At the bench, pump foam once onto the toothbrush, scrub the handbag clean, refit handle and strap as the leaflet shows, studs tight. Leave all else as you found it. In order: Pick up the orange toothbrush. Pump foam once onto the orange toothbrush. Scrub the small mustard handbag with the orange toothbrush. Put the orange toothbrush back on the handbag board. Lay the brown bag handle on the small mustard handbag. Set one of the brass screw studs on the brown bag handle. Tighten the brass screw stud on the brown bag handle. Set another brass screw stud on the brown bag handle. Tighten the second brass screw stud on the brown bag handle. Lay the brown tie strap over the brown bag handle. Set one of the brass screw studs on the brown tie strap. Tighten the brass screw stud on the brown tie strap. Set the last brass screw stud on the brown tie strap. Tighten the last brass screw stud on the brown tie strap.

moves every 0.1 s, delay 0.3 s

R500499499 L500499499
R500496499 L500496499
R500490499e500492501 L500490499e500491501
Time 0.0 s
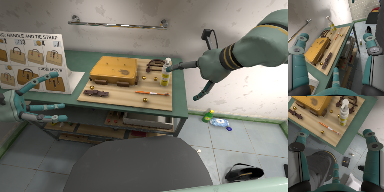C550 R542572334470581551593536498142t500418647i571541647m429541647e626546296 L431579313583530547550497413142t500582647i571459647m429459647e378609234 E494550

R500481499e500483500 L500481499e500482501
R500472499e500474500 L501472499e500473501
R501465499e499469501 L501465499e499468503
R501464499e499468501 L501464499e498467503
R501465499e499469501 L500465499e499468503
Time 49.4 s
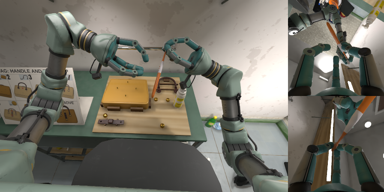C551 R517560345410463524519419445006t500485646i506507644m495507643e583628279 L494566328590536476482581555034t500525647i522487647m479488646e410599312 E503551

L508503495502497499500
L517507493504494498500
L525511490505492497500e522526493
L528512490505492497500e526527492
L527510491
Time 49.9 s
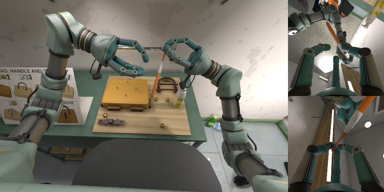C551 R516560345410463524519419445006t500485646i506507644m495507643e583628279 L496567328591536479481581556034t500525647i522487647m479488646e411601311 E503551

L523508494
L515505496501499499500
hold
hold
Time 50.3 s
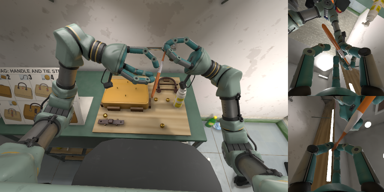C551 R516560345410463524519419445006t500485646i506507644m495507643e583628280 L504571326593534486480579558034t500525647i522487647m479488646e416607310 E503551

hold
hold
Lt500495500i495503500m503502501
hold
Lt500495500i495503500m504502500
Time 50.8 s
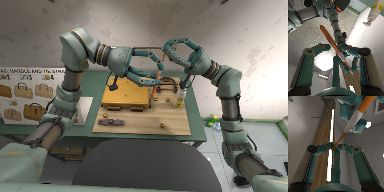C551 R516560345410463524519419445006t500485646i506507644m495507643e583628279 L507572325593534487480579558034t500525647i522487647m479488646e420610309 E503551

Lt500495500i495503500m505503500
Lt500495500i495503500m505503500
Lt500495500i495503500m505502500
Lt500500499i494503500m505503500
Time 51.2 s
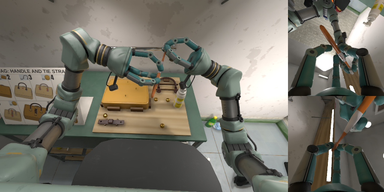C551 R516560345410463524519419445006t500485646i506507644m495507643e583628279 L507572325593534487480579558023t500519647i516490647m482490647e420610309 E503551

Lt500500499i494504499m501501499
Li493505498
Lt500499500i494505499
Lt500498499i497503498m503502499
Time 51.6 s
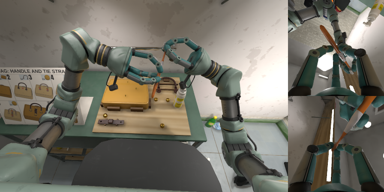C551 R516560345410463524519419445006t500485646i506507644m495507643e583628279 L507572325593534487480579558016t500518647i511492648m487492647e420610309 E503551

Lt500494498i494505496m507504497
Lt500490496i491507493m511506495
Lt500490495i490507493m510506495
Lt500490495i491508494m507506496
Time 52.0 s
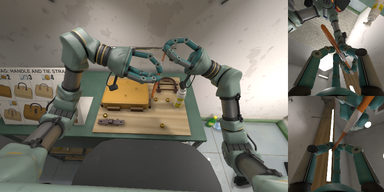C551 R516560345410463524519419445006t500485646i506507644m495507643e583628279 L507572325593534487480579558013t500519647i509494648m487493646e420610309 E503551

Lm504506497
Lt500491496i493509495
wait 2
Rt500509496i494495496m507495496 Li494509495m503507497
Rt500499500i499500500m501500500
Rt500498500i501501500m499501500
Rt500497500i502501500m498501500
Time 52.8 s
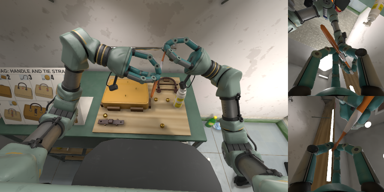C551 R516560345410463524519419445006t500485647i506507644m495507643e583628279 L507572325593534487480579558008t500517646i506494646m492494645e420610309 E503551

Rt500497499i503501499m497501499
Rt500493500i508504501m491504501 Li495509496m503507498
Rt500491500i512505502m487505502
Rt500493500i512505502m487504502
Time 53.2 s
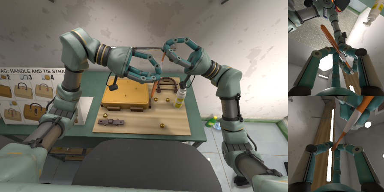C551 R516560345410463524519419445012t500481647i508508644m493508644e583628279 L507572325593534487480579558008t500518646i506495646m492495645e420610309 E503551

Rm491503502
Ri505501501m495501501 Lt500489495i496509496m502506497
hold
hold
